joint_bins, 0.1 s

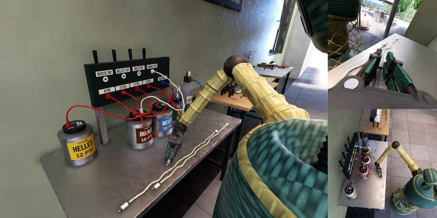R joints 120 34 14 105 23 -69 34, 586 -167 48, -46 83 -31, 88 48 0, 14. Torso joints 501. Base. Camera 81 315 638, 69 -60 -39, -66 -75 0

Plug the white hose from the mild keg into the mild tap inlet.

139 141 121 143 137 145 128 0 128 128 128 128
